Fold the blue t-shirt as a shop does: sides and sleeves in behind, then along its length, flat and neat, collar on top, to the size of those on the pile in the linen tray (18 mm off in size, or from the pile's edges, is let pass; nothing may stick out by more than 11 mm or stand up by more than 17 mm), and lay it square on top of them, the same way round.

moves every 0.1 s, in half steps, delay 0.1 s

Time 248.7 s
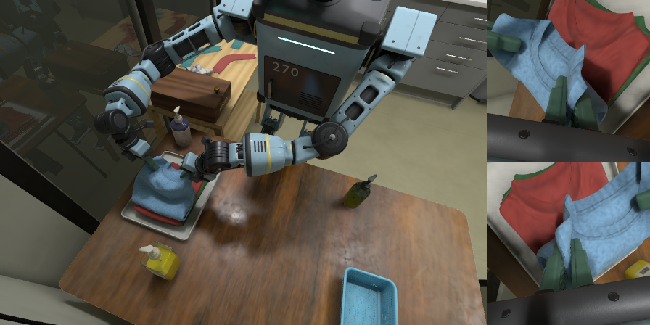C555 R430687372539591487576460448007e429632454 L456687364440578516578562492008e565634363

R503516510503502500500 L506518508500502500500
R503514510 L506514508
L504508505502500499500
hold
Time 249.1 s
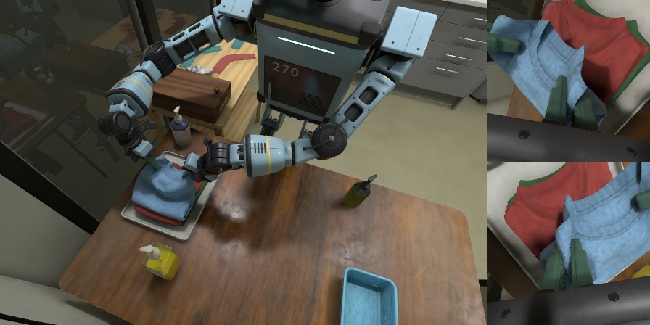C555 R431690374539591488575461447007e429634456 L457691366440578517578562490008e565636364

hold
hold
R502502499
hold
R499496496 L501496494
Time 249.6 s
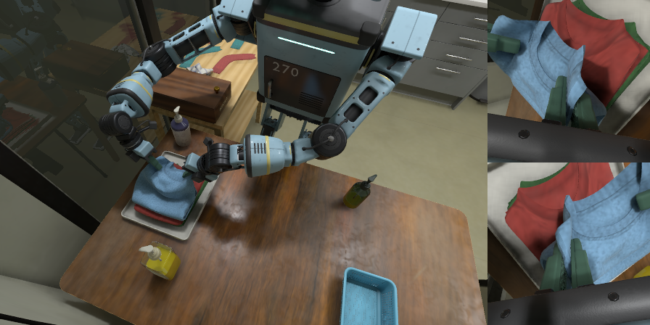C555 R431691374539591488575461447007e429634456 L457691366440578517578561491008e565636364

R497488492 L500490490499498498500
R495482486498500501500 L498482487497498500500
R495480484 L498480484
R495476484497500502500 L497478482499496498500
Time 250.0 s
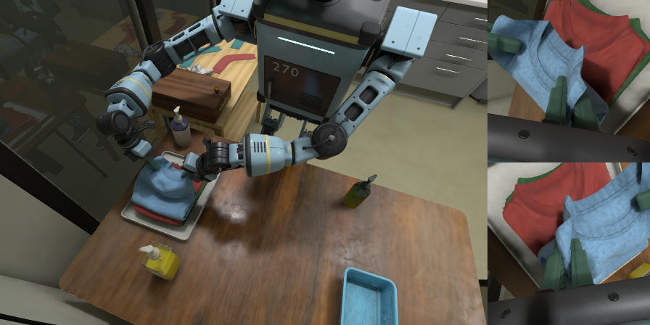C555 R430688372539591488576461448007e429633454 L456688364440579516578562490008e565635364

R496476481 L496476481497496500500
R495474479496500501500 L496472478
R493470478496500501500 L498472477497496500500
R493468478495500504500 L495470476497496500500
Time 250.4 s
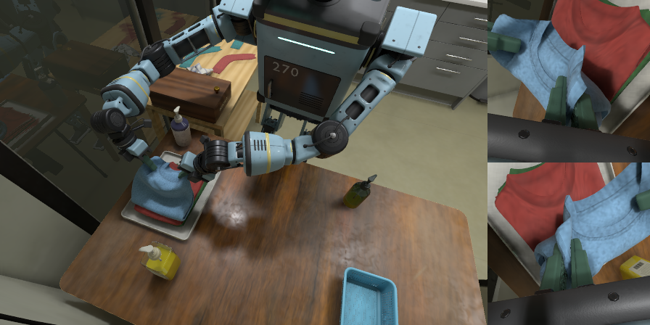C555 R429682368539591485576459449007e429631452 L455683360440579514578562491008e564632363

R492468476495500504500 L494468475496496501500
R492468476494500502500 L495468476496496501500
R494466475492500503500 L497466475494496502500
R494464475492500503500 L495464474494496502500
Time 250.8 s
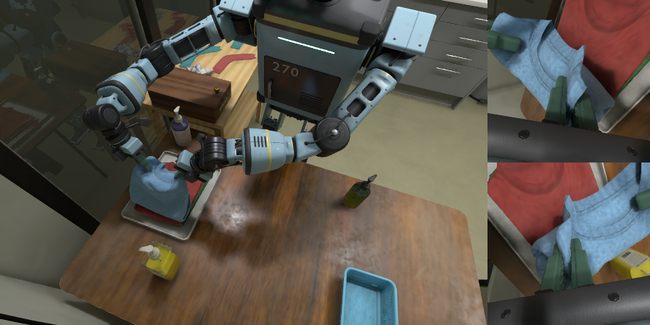C555 R427676363538591482577458451007e430629448 L453676356439578510578562491008e563628362

R493464473492500503500e498480487 L495466474496496501500e494472492
R491466474492500503500 L494468472494496499500
R491468474492500503500 L494468472493496500500
R493472473492500503500 L495470474494496502500
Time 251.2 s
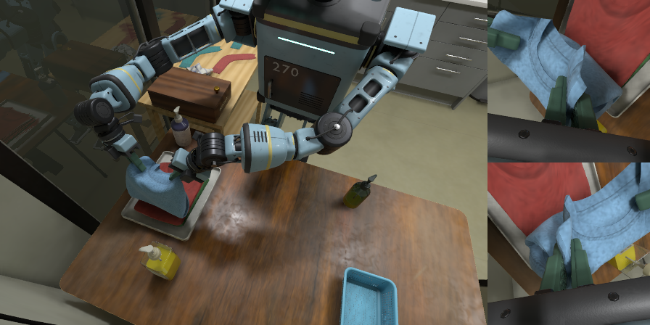C555 R426668358536590476578457454007e429626445 L452669350438578505577563489008e562623360

R493470470492498503500 L495468474494496502500
R493472473492498503500 L495470474493496500500
R493474473492500503500 L495476474493496500500
R494484475492500503500 L497482475493496500500
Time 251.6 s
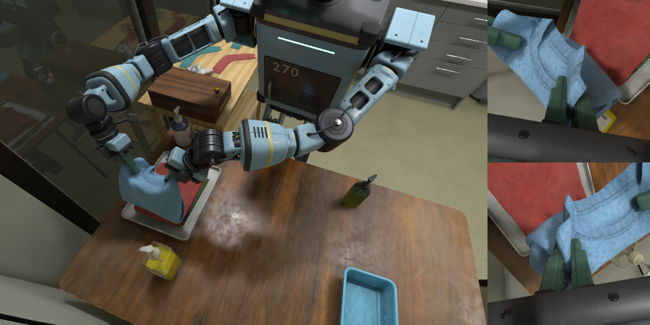C555 R424662352535589472579456458007e430623441 L450663345436577500577563488008e561619360

R495492476494500502500 L498490474494496502500
R495498479494500502500 L497498475494496502500
R495504479 L496506478
R495506486498498501500 L499506486497498500500
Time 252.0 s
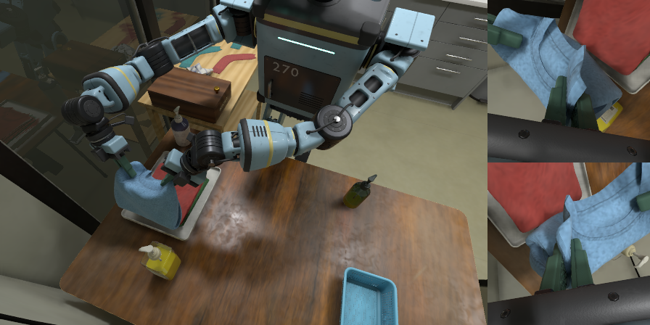C555 R423661347534588468580454460007e432622438 L449661340435576495576564487008e560617361

hold
hold
hold
hold
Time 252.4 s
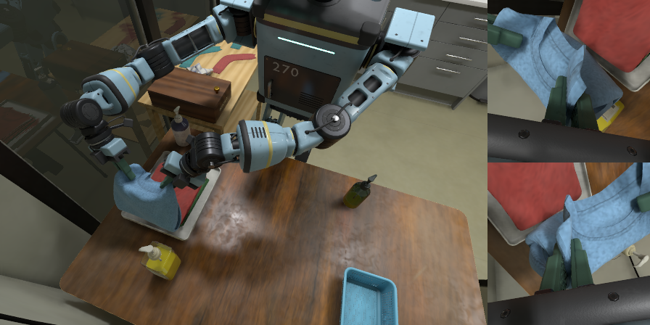C555 R423661346535588468580454461007e433622435 L449662339435576495576564486008e559617362

hold
hold
hold
hold
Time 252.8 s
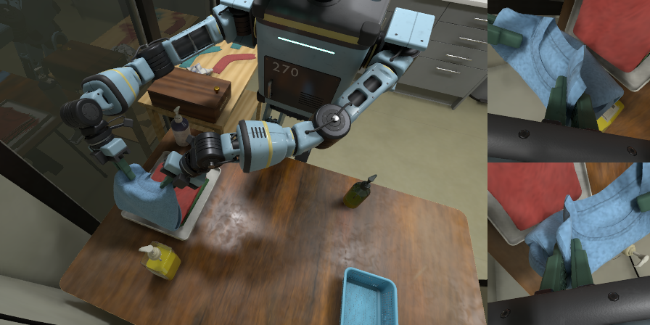C555 R423661346535588468580454461007e433622435 L449662339435576495576564486008e559617362

hold
hold
R497508500 L500510497
R497518500 L500518497
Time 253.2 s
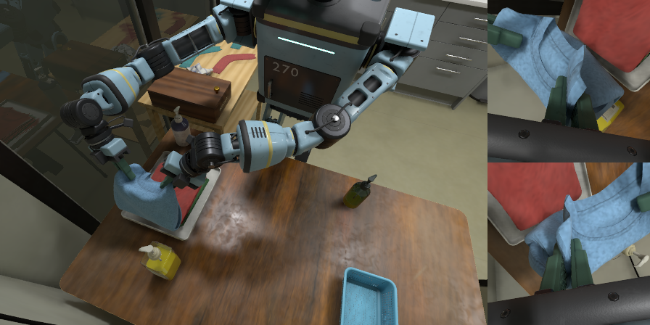C555 R423662346535588468580454461007e433622435 L449662339435576495576564486008e559617362

R497524500 L502524499
R500524500 L502526499
R500526500 L502526499
R498524501 L503526500
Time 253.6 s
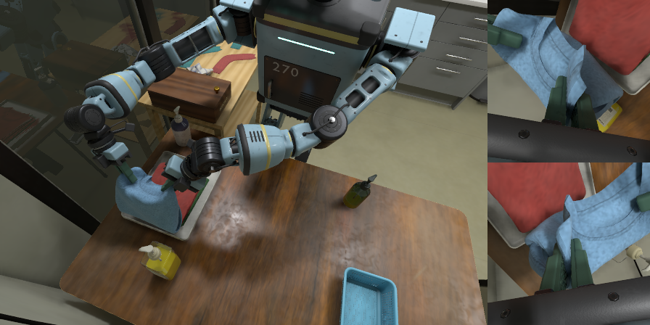C555 R423667346535588468580454461007e433624435 L449667339435576495576564486008e558619363

R500522507501502502500 L504524505502500499500
R505520516503502500500 L507520512503500498500
R507518527504502499500 L511518524503500498500
R511516534504502499500 L512518533504500499500
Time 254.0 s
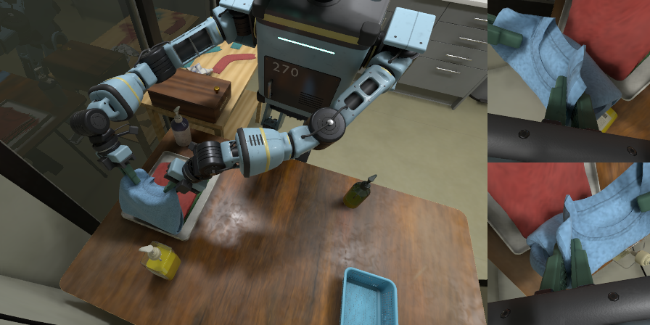C555 R424671348535588469580455460007e433626437 L449671341436576496576564487008e558622364

R514518539506500501500 L515518537506500498500
R514518542507500500500 L517518540505502496500e521510485
R513520538506502498500 L516522535505502496500e518510487
R511524534506502498500 L514526532506502498500e514514495
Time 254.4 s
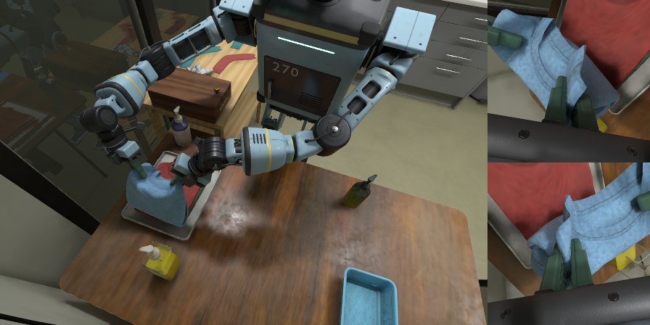C555 R426675357535589473579456458007e431629445 L452675349436577499577563488008e562625361

R510528530509502498500 L512530526506502498500
R506530525510502497500 L509530523508504497500
R508534524510502497500 L509536523508504497500
R507532522509502498500 L507534520506504498500
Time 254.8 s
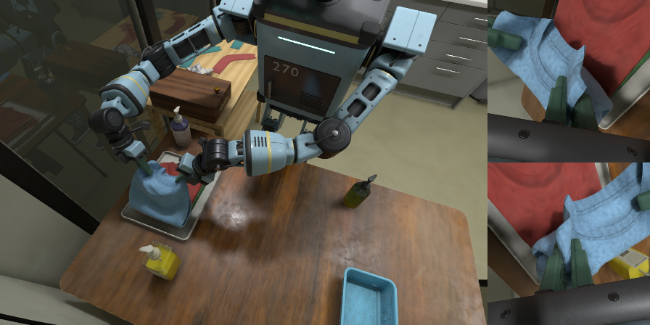C555 R428682363537590478578457454007e430631450 L454682355437578505577563489008e564629361

R507530522507502500500e497502510 L509532518505504496500
R505528521507502500500e497502510 L509530518505504496500
R504524519507502500500 L507528517503504498500
R506526518 L507528517503504498500
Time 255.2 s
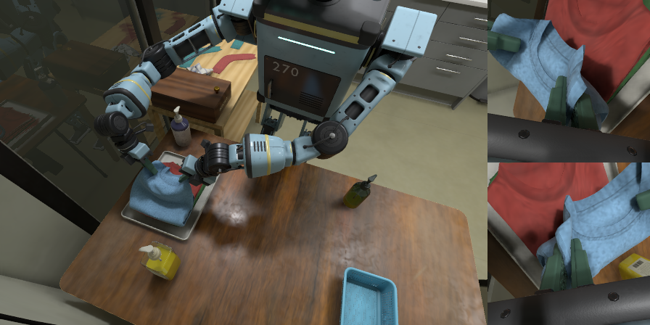C555 R429688367538591482577459451007e430633452 L455688360439578510577562488008e564633363

R505522516504502499500 L506522515502504499500
R503522515504502499500 L505522514502504499500
R502520513504502499500 L506522511
R503516510 L504516509502502499500
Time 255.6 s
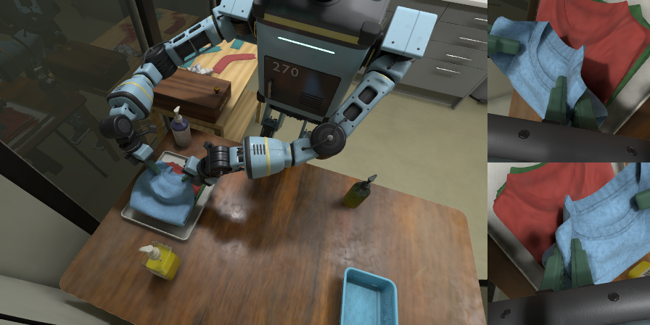C555 R430693371538591485576460449007e430634454 L456693363439578513577562487008e565636365

R502510506503500500500 L504510505
hold
hold
hold
R502504506 L504504505
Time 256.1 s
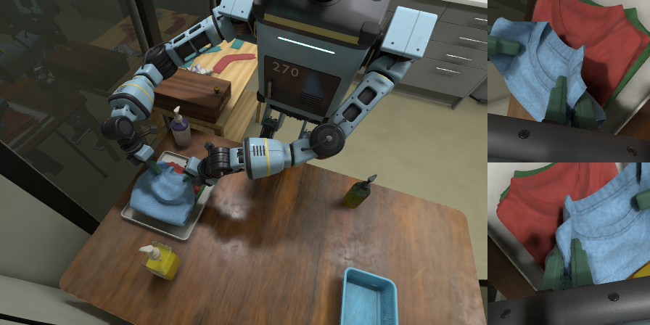C555 R431694372538591486576460449007e430635454 L456695364440578514577562486008e565637365

R504506512502500499500 L504508509
R505510516 L507512512502500499500
R505512516502500499500 L507512517502502499500
R504514519500498497500 L507514517
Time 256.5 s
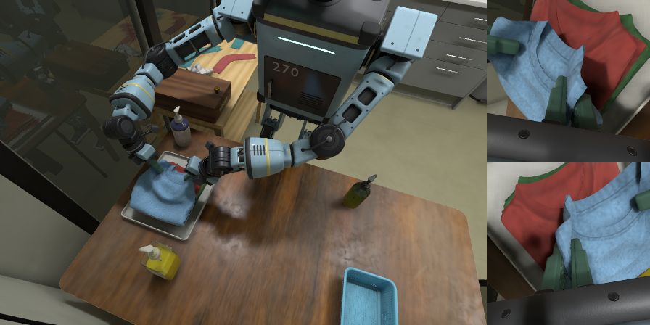C555 R431696374539591486576460449007e430636456 L457697366440578515577562486008e565638366

R504514519500498497500 L507516517500502497500
R504516519500498497500 L509518518
R507518520 L508520521502502499500
R507518520502500499500 L509522518500504500500
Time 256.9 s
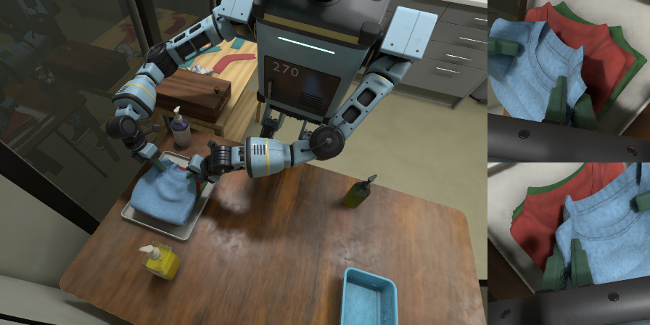C555 R432699379542590487576458450007e430637459 L458700371440579516577562485008e566640366

R506518518500500497500 L508520514
R503520515 L507520512499502498500
R502518513500498500500 L505518514497502500500
R504516512500498500500 L504516512
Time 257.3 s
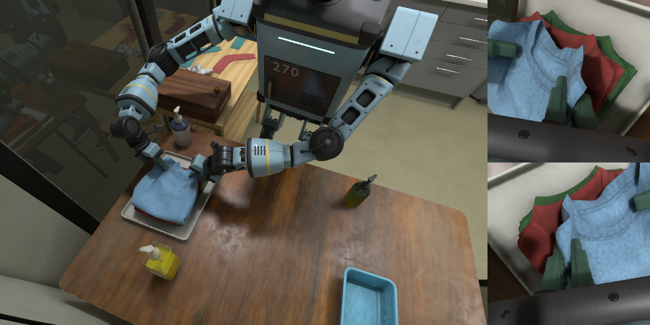C555 R433703382543589487575456451007e430638462 L459704374441579517577562483008e567643367

R503516510 L505514506499502498500
R502514509 L504510505
R502510506
hold
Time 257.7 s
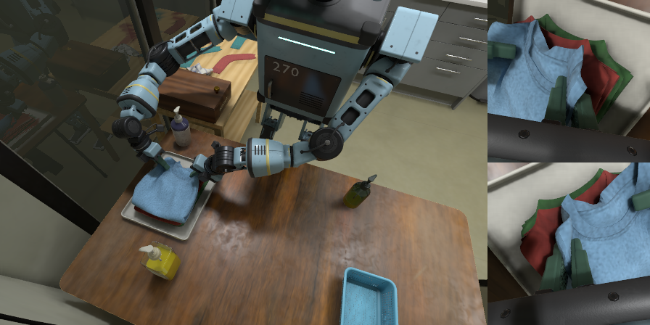C555 R434704383544589486575455452008e430639464 L460706375440578517576562481008e567644368

hold
hold
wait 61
R500502503504502499510 L503500500502500499510
R497498500503502498500 L503496500
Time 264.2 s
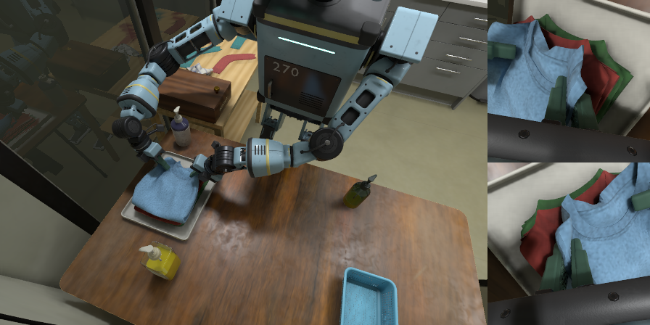C555 R434704383544589486575455451010e430639464 L460706375440578517576562481008e567644368

R498494497502502496500 L504496499
R498494497502504496505 L503494498499500498506
R497498500 L504496499
R497498500500504497507 L504496499500500500507
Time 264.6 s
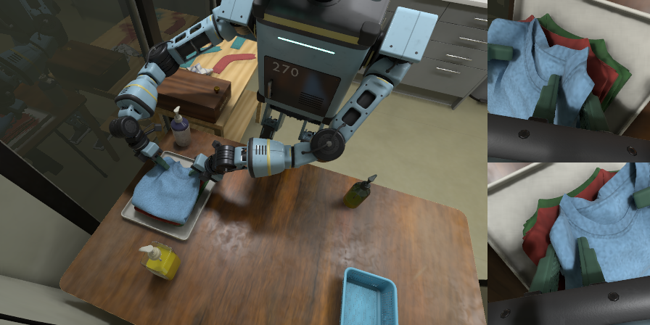C555 R433703383546588487573454449023e430638463 L461705375441579517577562481024e568644367

R494498499502506496500 L506496498
R492498499504508495508 L506496495500500500508
R492496499504508495500 L508496497
R492496499504508495506 L506496498500500500505e506494488
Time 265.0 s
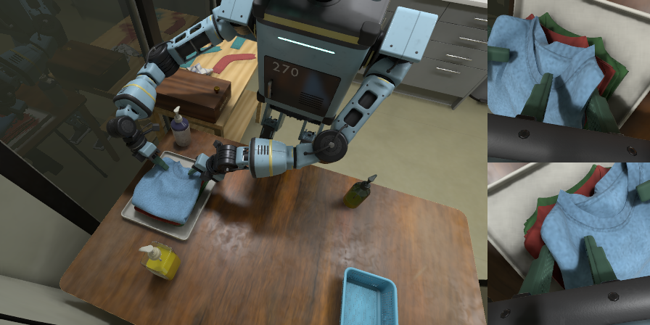C555 R431703383548587486569453445038e430638463 L462704374441579517577561481039e570643365

R490496500502508493500 L508496497e508494487
R488498501502508493504 L512496496502500499503e512498489
R484498502504508495500 L514498495
R484498502504508495500 L515498497
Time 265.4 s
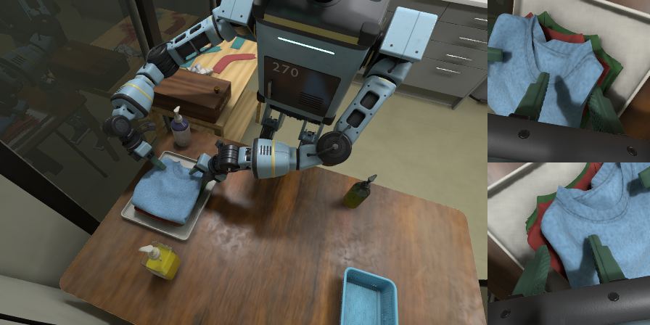C555 R429702383551585485563451440048e430638461 L464703374441579517577561482047e572643363

R482500503504508495500 L516500495
R482498503505508496504 L516498495500500500503
R482498503505508496500 L517498493
R481498504505508496500 L518500491
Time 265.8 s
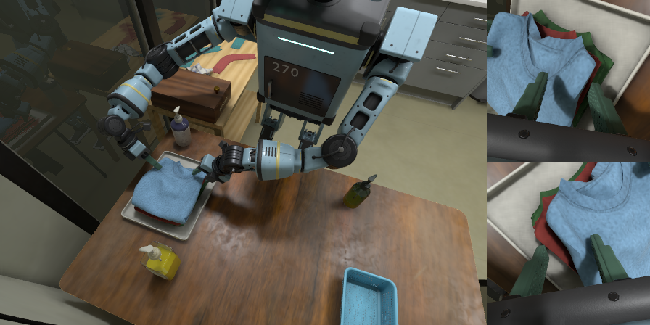C555 R425701383553583484557451434052e430638460 L468702373441579517577561482050e575643360

R481500504503506498500 L518498494
R481498504504506499500 L518498494
R480496507504506499500 L518496494
R480496507503504500503 L520496493
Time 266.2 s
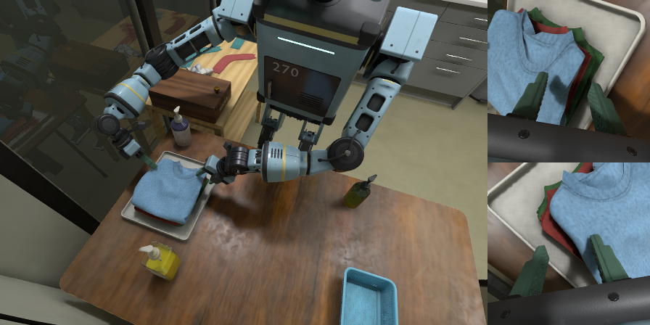C555 R421701384554583484553452430052e431637458 L472702371441579517577561482050e579643358

R479496505503504500500 L521496495
R481496504504504499500 L518496494
R488498504 L510496497
hold
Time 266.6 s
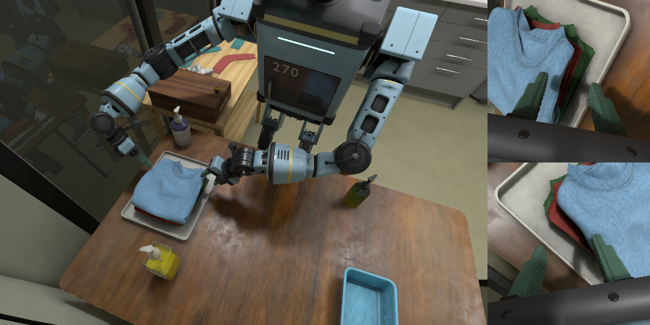C555 R417700386554583485551454427055e430636456 L476701370441579517577561482050e583643355

hold
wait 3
L501500502
hold
hold
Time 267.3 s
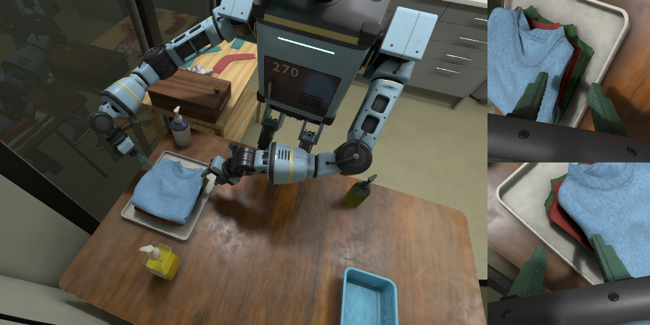C555 R416700386554583485551454427055e430636456 L476700370441579517577561482050e584643355

hold
R499492498501504504500 L500492497500496500500
R496484495500506510500 L502484493500492500503
R494478495500506513500e487482522 L503478490503490500500
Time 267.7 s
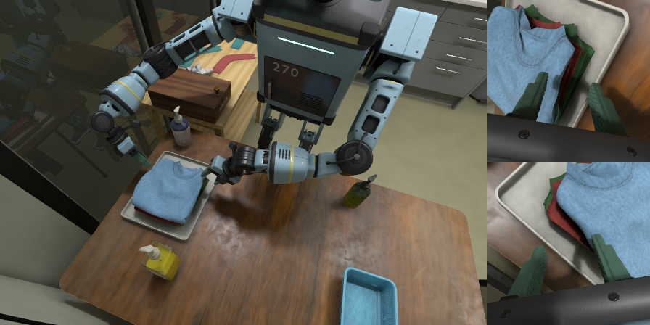C555 R416698385551584484551455426055e430636457 L476699369441579516577561483050e584643355

R495476494501508514500 L503478488503488500500
R494476492501510514500 L502478486502486499500
R494478489502510516500 L503478483502484499503
R494480485501510519500 L500482483502484499500
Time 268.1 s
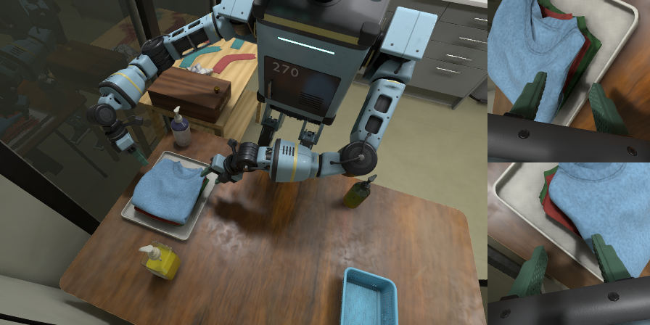C555 R415693384540590482550462423055e427632462 L477694367440579511579561492056e586641353

R491482482503510520500 L497486480503484498500
R492484479503510520500 L496486478503482498500
R494484475501512522500 L495486474502482499504
R494486472501512522500 L494488472502482499500
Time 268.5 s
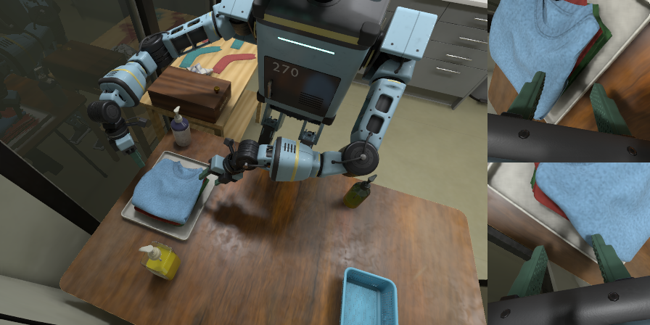C555 R413689379524595481549471418055e426630463 L477691362440580504580560504060e586640352

R495488469503512520500 L493490470503480498500
R495488466503512520500 L489492468503480498500
R495490466503512520500 L489492468502482499503
R497492465501510519500 L489494468502484499500e487488500
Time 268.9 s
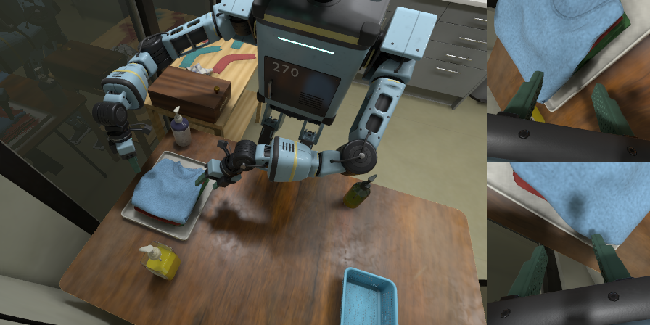C555 R412686372506598481545480413055e427629459 L475689355441580497579559517063e584639353

R499494466501508519500 L489496468502484499500e486486501
R498496467500508517500 L489496471502486499500
R499498468501508514500 L490498473502488499500
R499500471502508513500 L489500476502488499500
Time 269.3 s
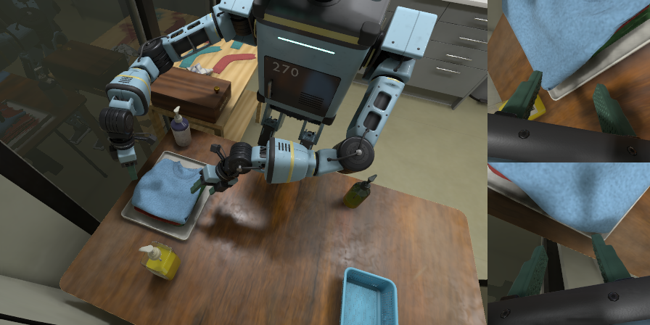C555 R411685365492598482541487410055e428629453 L472688348442581492577558526063e581637353

R499500476501506512500 L490498480500490500503
R499500486 L496500488500494500500
hold
hold
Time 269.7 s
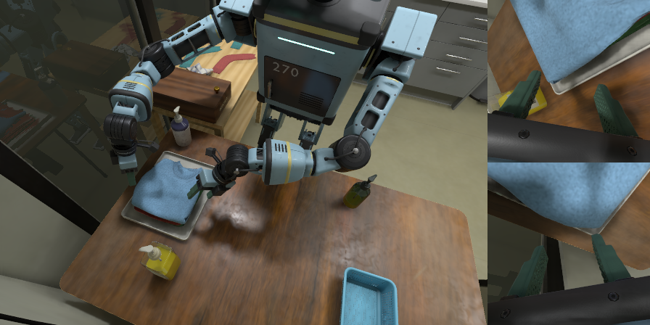C555 R411685361485597483539490408055e430629447 L471688344443581488576557531066e579636354

hold
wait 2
R497500502502506499500 L500500500504496499500
R494500505502512499497 L502500499508492501500
R491500504502514496500 L500502497511488502500
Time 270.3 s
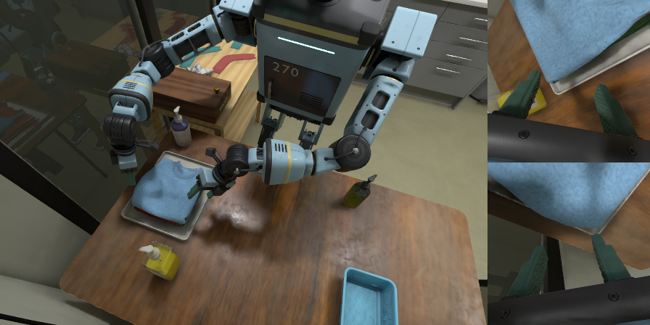C555 R411685361485598484537490408055e430629447 L471688345443582489575557533066e578636354

R491502504502516496500 L502504496514486502497
R491502504502518496500 L500502497514486502500
R490506507504518495497 L502504496514484502500
R492508506502520493500 L499508496517482503500
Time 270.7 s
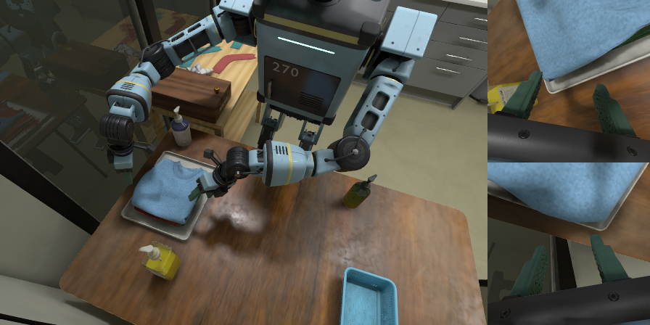C555 R409685362486598487526491404052e430629446 L471688344443582491571554546063e579638355

R494508505502522493500 L499510496518482504497
R494510505502524493500 L499512496520482503500
R494512505502524493497 L500516493520480503500
R495516506505524494500 L498518494520480503500
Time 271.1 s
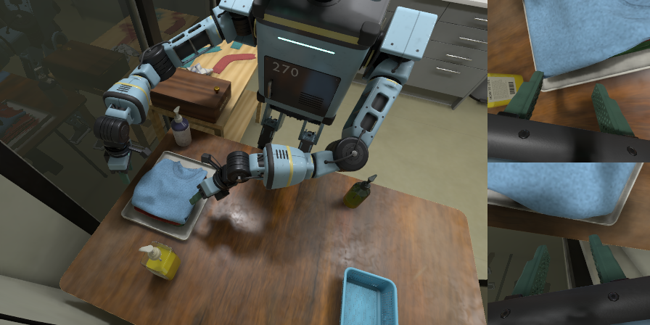C555 R407687363490599491509492401049e431630444 L471690343442581494562548562060e579640356

R496516505505522494500 L498520494518480501500
R498516504502522493500 L497518492517480503500
R501518504502522493496 L497520492518482504496
R501522504504522495500 L498522494518482504500
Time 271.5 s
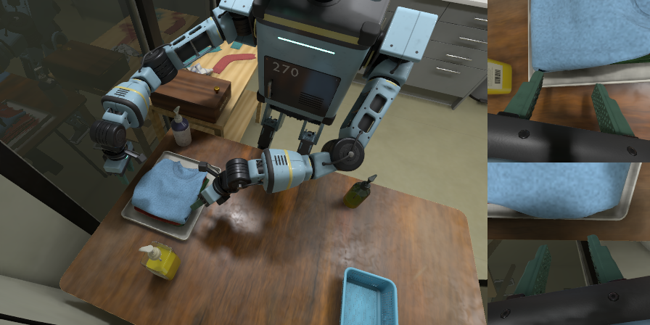C555 R406691364494600496491495401046e433631441 L470694342442581497550539577060e578642358

R500522503504520495500 L496522495516482501500
R501530504502518496500 L494528495514484502500
R504538505502516496500 L492534496512488503500
R504544505502514496500 L493538498511488502500
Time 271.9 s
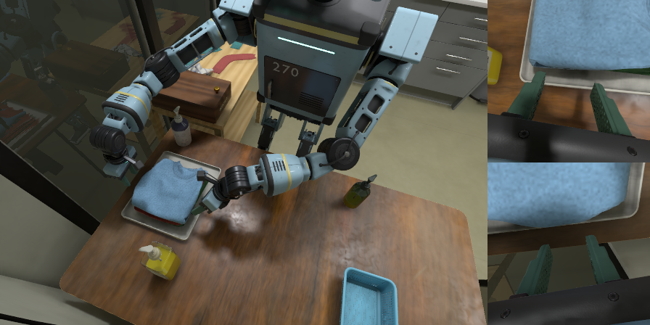C555 R407696365498600499475498403042e435632438 L469700340440580499538530587056e576645361

R504538502500510497500 L493534498508490501500
R504524502502506499500 L496522498506494501500
R501508502500502500500
L500498500
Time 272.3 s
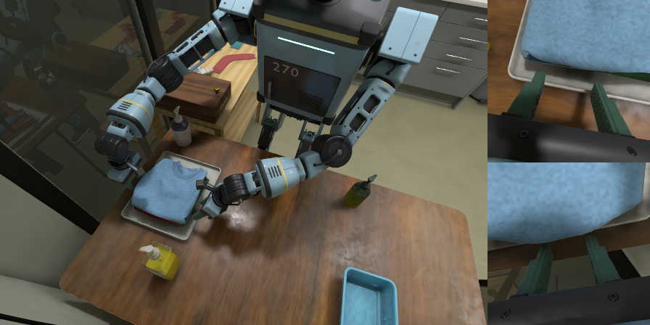C555 R408704366500600500467500406042e438635436 L468707340439579500532524592056e572646365

hold
hold
R503500498 L496500501
R508500497 L491500502
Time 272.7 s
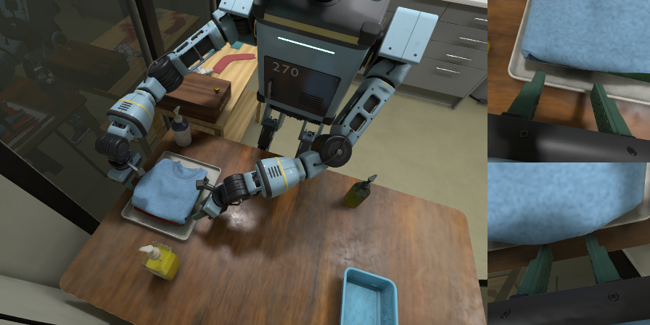C555 R408704366500600500467500406042e437635437 L468706340439579500532524592056e572646365

R510502497 L488498504
R510504497 L488498504
R512504496e499496498 L485498503
R514502495 L485500503
